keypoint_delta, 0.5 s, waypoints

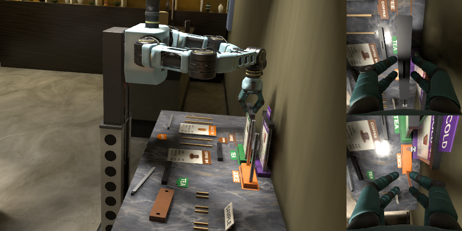R 346 463 1431, 4 100 0, 99 -4 -13, 20, tips 18 -18 131, 19 18 131, -19 18 131, -19 -18 131. L 398 531 1634, 0 100 1, 99 0 -12, 28, tips 18 23 131, 19 -22 131, -19 -22 131, -19 22 131. Base. Camera 782, 2 34 94, 100 -5 0

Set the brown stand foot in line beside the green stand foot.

R500500502496500498505499497t500501499i500500500m500500500r500500500 L501491501509499498489499499t500505500i500495500m500494500r500506500 B500500500
